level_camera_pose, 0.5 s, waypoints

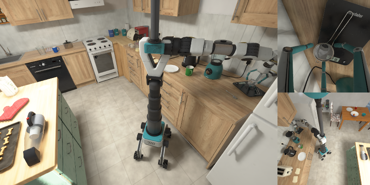R 1007 719 966, 4 97 24, -98 -1 17, 86, tips 0 -49 200, 42 25 199, -43 24 199. Base. Camera 763, -5 62 79, 100 7 0
R752680491504597524402499517086t500500500i500500500m500500500 B500500500

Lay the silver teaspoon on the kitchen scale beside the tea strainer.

R738663486502598519401500513060t500514481i488493480m512493480
